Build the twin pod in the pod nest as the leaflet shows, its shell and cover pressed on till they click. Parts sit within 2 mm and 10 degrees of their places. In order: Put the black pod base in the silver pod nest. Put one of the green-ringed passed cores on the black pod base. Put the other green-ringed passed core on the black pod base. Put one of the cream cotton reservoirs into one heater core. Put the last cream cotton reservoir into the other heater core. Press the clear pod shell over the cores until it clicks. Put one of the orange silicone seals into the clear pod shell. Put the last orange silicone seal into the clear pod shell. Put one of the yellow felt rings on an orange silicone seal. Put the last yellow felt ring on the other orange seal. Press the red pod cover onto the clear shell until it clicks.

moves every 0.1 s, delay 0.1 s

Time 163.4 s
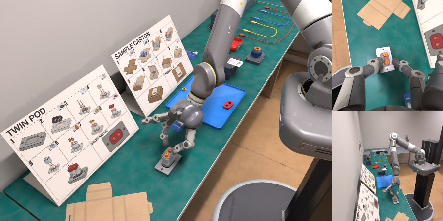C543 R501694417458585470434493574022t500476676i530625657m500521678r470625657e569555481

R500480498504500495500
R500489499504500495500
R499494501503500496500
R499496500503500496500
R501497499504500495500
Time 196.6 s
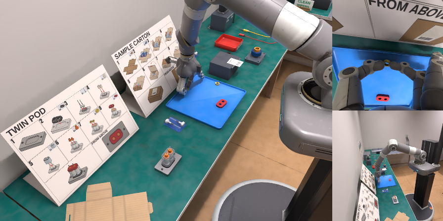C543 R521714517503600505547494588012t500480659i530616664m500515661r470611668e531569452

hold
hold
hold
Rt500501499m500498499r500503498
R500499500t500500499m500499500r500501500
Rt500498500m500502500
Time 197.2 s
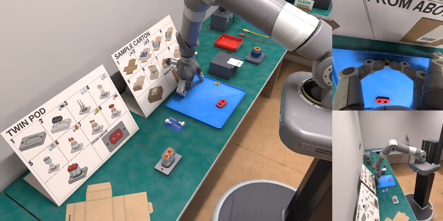C543 R521716517503600506547493588012t500480659i530616664m500515661r470611668e531570452

Rt500497500m500503500
Rt500496500m500505500r500498501
Rt500494500i500503497m500508500r500505497
Rt500496500i500506495r500510493
Ri500505496r500512491
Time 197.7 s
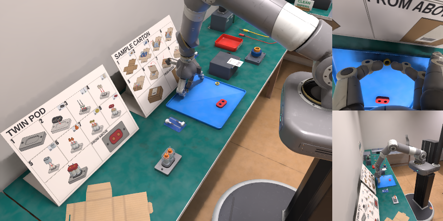C543 R521716517503600506547493588021t500476658i530616664m500520661r470611668e531570452

Rr500508493
Ri500505495r500505495
Rm500500499r500504496
Ri500504496r500503497
Rr500503497
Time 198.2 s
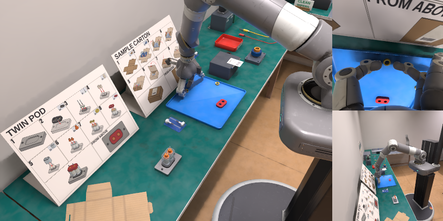C543 R521716517503600506547493588028t500473658i530620661m500524660r470619662e531570452

Rt500500499i500505496
R500497500i500505496r500506495
R500492500
R500487500r500507493
R500483500r500503497
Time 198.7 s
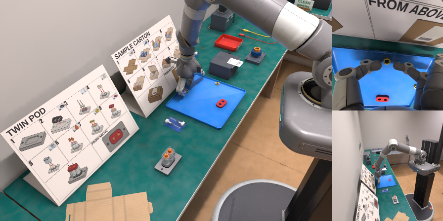C543 R521712517503600506547493588027t500473658i530624658m500524660r470623658e532567451

R500488499r500502498
R500499499
R500506500r500504496
hold
hold
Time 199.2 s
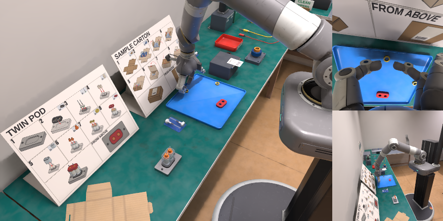C543 R521711517503600506547493588027t500473658i530624658m500524660r470622659e532566450

Rr500503497
Rr500503497
R500502500
R500506500
R500510500r500503497
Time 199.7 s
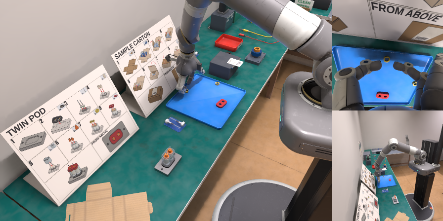C543 R521711517503600506547493588027t500473658i530624658m500524660r470621660e532566451

R501511501
R501510501
R500507500500500501500r500503497
hold
R500501500r500503497
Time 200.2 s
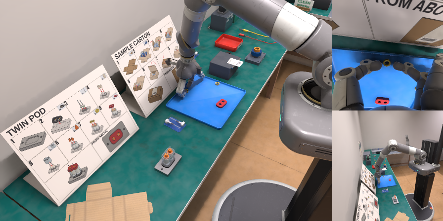C543 R521716517502600506547494588027t500473658i530623658m500524660r470619662e532570453

Rr500503497
Rr500503497
Rr500503497
Rt500505500m500495500r500508493
Rr500508493
hold
Rt500503500m500495500
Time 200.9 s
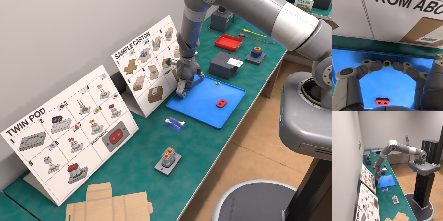C543 R521716517502600506547494588021t500476658i530623658m500521660r470620661e532570453

Rt500503500m500495500
Rt500503500m500495500
Rt500504500m500495500
Rt500504500m500495500
Rt500500499i500500499m500498499r500503497
